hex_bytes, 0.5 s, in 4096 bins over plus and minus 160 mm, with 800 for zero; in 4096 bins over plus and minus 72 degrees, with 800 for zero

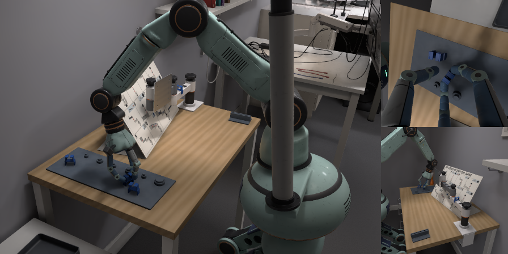R -160 706 962, 28 93 -24, -72 37 59, 29, tips 0 -21 146, 20 12 147, -20 11 148. Base. Camera 1529, 2 48 88, 100 -5 0

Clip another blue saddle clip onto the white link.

5316D95C180786F8CEE6B8008008007E47FC7F88178017FA800800800
